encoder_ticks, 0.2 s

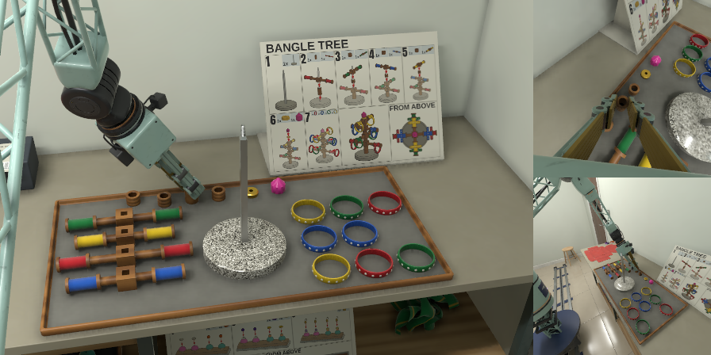R joints 7 51 104 -81 25 128, 890 -249 854, 27 -46 -85, -86 -50 0, 28. Torso joints 144. Camera -222 -197 1642, 80 -16 -57, -19 -98 1
2128,2628,3228,1130,2335,3502,28,144

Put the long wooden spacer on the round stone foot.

2128,2619,3231,1143,2336,3487,20,144
